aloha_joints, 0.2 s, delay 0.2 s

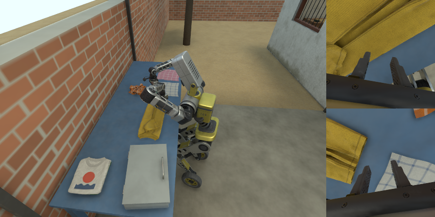R joints 121 36 -117 94 -66 81 1, 467 -173 88, -1 0 -100, 76 -65 0, 44. L joints 131 20 -112 121 124 -67 55, 297 35 85, -2 -1 -100, -53 -85 2, 44. Torso joints 240. Base. Camera -150 1060 1013, 30 -70 -65, -93 -38 -1
[2.290, 0.342, -1.962, 2.113, 2.158, -1.161, 0.951, 0.40, 2.106, 0.621, -2.049, 1.637, -1.145, 1.416, 0.018, 0.40, 0.240, 0.000, 0.000, 0.000]

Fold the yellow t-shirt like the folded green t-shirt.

[2.301, 0.164, -1.975, 1.982, 2.203, -1.113, 1.236, 0.40, 2.094, 0.563, -2.058, 1.592, -1.128, 1.395, 0.213, 0.40, 0.240, 0.000, 0.000, 0.000]
